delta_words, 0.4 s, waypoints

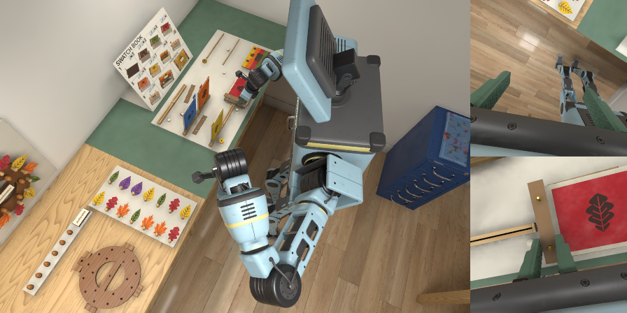R 106 1260 961, -30 94 14, 42 0 91, 21. L 31 891 326, 0 100 0, 16 0 99, 110. Base. Camera 2120, 5 89 45, 100 -6 0

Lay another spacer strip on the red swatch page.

R down 4 tipaway 0 close 21 L down 1 tipaway 0 B500500500
